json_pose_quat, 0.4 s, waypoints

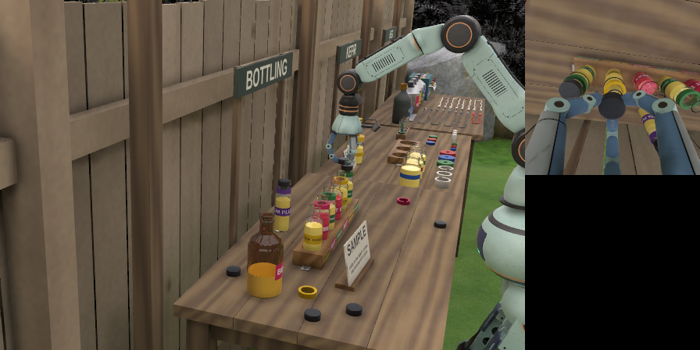R 529 -35 210, 0 0 -100, 38 93 0, 32, tips 0 -24 144, 20 12 144, -21 12 144. Base. Camera 153 1870 743, 31 -90 -30, -94 -34 4
{"arm": {"position": [0.529, -0.035, 0.210], "rotation": [0.001, -0.192, -0.981, 0.000], "gripper": 0.032, "thumb": [0.000, -0.024, 0.144], "index": [0.020, 0.012, 0.144], "middle": [-0.021, 0.012, 0.144]}, "base": [0.000, 0.000, 0.000]}

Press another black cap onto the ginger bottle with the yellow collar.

{"arm": {"position": [0.533, -0.029, 0.209], "rotation": [-0.001, -0.193, -0.981, -0.003], "gripper": 0.017, "thumb": [0.000, 0.002, 0.130], "index": [-0.011, -0.006, 0.122], "middle": [0.011, -0.006, 0.122]}}
